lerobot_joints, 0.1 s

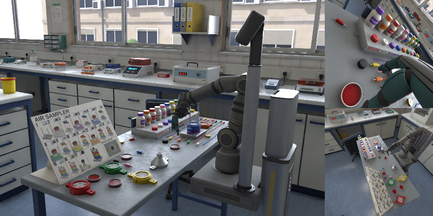R joints 4 -19 8 136 -37 44 73, 379 -49 99, 0 0 -100, 69 -73 0, 81, tips 13 -10 103, 18 85 105, 4 89 105. Torso joints 438. Base. Camera -358 1344 606, 49 -84 -24, -86 -51 1
{"j1.pos": 4.4, "j2.pos": -19.5, "j3.pos": 7.7, "j4.pos": 136.2, "j5.pos": -37.1, "j6.pos": 44.2, "j7.pos": 72.8, "grip.pos": 100, "thumb_x.pos": 12.7, "thumb_y.pos": -10.3, "thumb_z.pos": 103.3, "index_x.pos": 17.6, "index_y.pos": 85.3, "index_z.pos": 105.5, "middle_x.pos": 3.7, "middle_y.pos": 89.4, "middle_z.pos": 105.3, "t1.pos": 438.0, "forward.pos": 0.0, "left.pos": 0.0, "turn_left.pos": 0.0}

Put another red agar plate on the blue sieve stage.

{"j1.pos": 6.9, "j2.pos": -13.1, "j3.pos": 14.1, "j4.pos": 138.6, "j5.pos": -43.8, "j6.pos": 43.1, "j7.pos": 90.0, "grip.pos": 100, "thumb_x.pos": 12.6, "thumb_y.pos": -10.4, "thumb_z.pos": 103.6, "index_x.pos": 17.8, "index_y.pos": 88.4, "index_z.pos": 104.4, "middle_x.pos": 3.8, "middle_y.pos": 89.3, "middle_z.pos": 105.3, "t1.pos": 438.1, "forward.pos": 0.0, "left.pos": -0.1, "turn_left.pos": 0.0}
